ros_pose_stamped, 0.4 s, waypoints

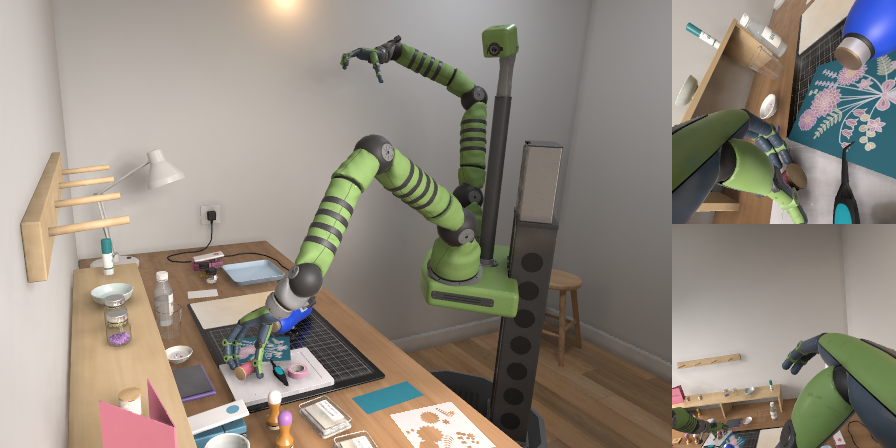R 455 -64 736, -12 75 -65, 83 43 35, 118, tips 15 -28 141, 23 110 144, 6 110 144. L 463 805 37, 7 37 -93, -98 19 0, 55, tips 15 -6 146, 23 -75 144, 6 -75 144. Camera -25 1706 641, 29 -92 -25, -95 -31 3
right_pose: {position: {x: 0.4553, y: -0.0637, z: 0.7362}, orientation: {x: -0.411, y: -0.809, z: -0.340, w: 0.245}}
right_gripper: {position: 0.1181}
right_thumb: {thumb_x: 0.0151, thumb_y: -0.0277, thumb_z: 0.1408}
right_index: {index_x: 0.0232, index_y: 0.1102, index_z: 0.1438}
right_middle: {middle_x: 0.0062, middle_y: 0.1104, middle_z: 0.1438}
left_pose: {position: {x: 0.4629, y: 0.8048, z: 0.0374}, orientation: {x: -0.625, y: 0.757, z: 0.123, w: 0.145}}
left_gripper: {position: 0.0545}
left_thumb: {thumb_x: 0.0151, thumb_y: -0.0056, thumb_z: 0.1457}
left_index: {index_x: 0.0233, index_y: -0.0750, index_z: 0.1442}
left_middle: {middle_x: 0.0057, middle_y: -0.0753, middle_z: 0.1439}

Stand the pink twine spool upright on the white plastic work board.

right_pose: {position: {x: 0.4554, y: -0.0637, z: 0.7362}, orientation: {x: -0.411, y: -0.809, z: -0.340, w: 0.245}}
left_pose: {position: {x: 0.4632, y: 0.8051, z: 0.0353}, orientation: {x: -0.625, y: 0.757, z: 0.123, w: 0.146}}
left_gripper: {position: 0.0469}
left_thumb: {thumb_x: 0.0151, thumb_y: -0.0106, thumb_z: 0.1467}
left_index: {index_x: 0.0233, index_y: -0.0690, index_z: 0.1442}
left_middle: {middle_x: 0.0058, middle_y: -0.0703, middle_z: 0.1440}
